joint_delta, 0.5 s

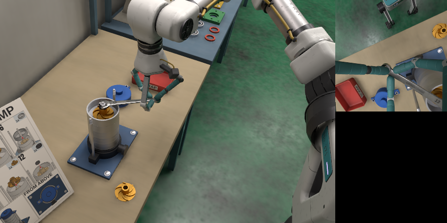R joints 123 48 -106 124 112 -90 40, 480 -184 948, -11 -6 -99, 84 52 -12, 10, tips 0 -10 166, 11 5 166, -10 5 166. Torso joints 264. Base. Camera 328 430 1573, 12 -69 -71, -95 -29 12

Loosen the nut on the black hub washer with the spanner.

R478517504450445466196490t500498501i494499497m505500498 B500500500
